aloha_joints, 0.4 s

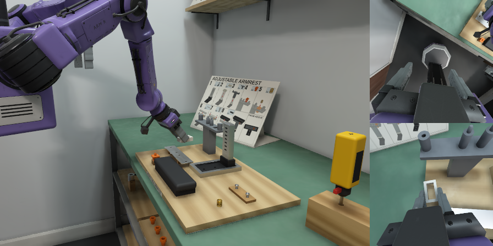R joints 127 -5 22 104 -111 -35 142, 587 -107 68, 64 -7 -77, -11 -99 0, 31. L joints 143 51 74 128 95 111 -143, 320 140 339, 0 0 -100, 0 -100 0, 94. Torso joints 704. Base. Camera -57 -896 380, 62 74 -24, 77 -64 0
[2.501, 0.882, 1.286, 2.230, 1.663, 1.945, -2.503, 1.00, 2.217, -0.089, 0.377, 1.807, -1.933, -0.613, 2.470, 0.33, 0.704, 0.000, 0.000, 0.000]

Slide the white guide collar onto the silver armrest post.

[2.501, 0.882, 1.286, 2.230, 1.663, 1.945, -2.502, 1.00, 2.507, 0.180, 0.275, 1.962, -2.270, -0.164, 2.000, 0.22, 0.704, 0.000, 0.000, 0.000]
